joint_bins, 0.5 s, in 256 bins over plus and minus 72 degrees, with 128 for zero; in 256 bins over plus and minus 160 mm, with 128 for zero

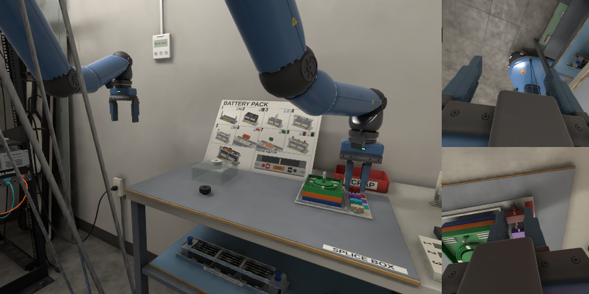R joints 37 30 58 0 -87 -30, 503 -531 43, 0 0 -100, -12 -99 0, 26. L joints 11 26 88 0 -114 -11, 569 307 178, 0 0 -100, 0 -100 0, 94. Torso joints 801. Base. Camera -188 -376 261, 93 32 -20, 33 -94 3

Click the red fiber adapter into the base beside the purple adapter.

128 134 109 128 141 128 43 128 128 128 128 128 128 255 128 128 128 128
